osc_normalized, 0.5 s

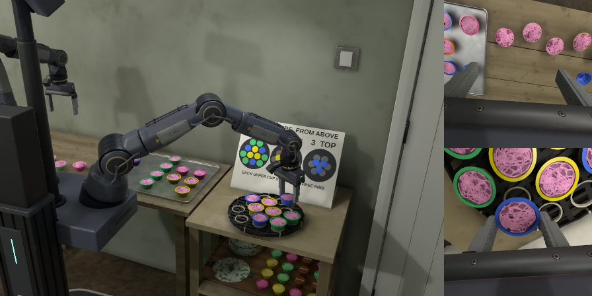R 357 -734 834, 7 -5 -100, 57 82 0, 59. L 410 251 1031, 0 0 -100, 0 100 0, 110. Base. Camera -1058 -903 1644, 87 27 -41, 30 -95 2

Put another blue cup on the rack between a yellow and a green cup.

[0.001, -0.003, -0.094, 0.000, 0.000, 0.000, -0.01, 0.000, 0.000, 0.000, 0.000, 0.000, 0.000, -1.00, 0.000, 0.000, 0.000]
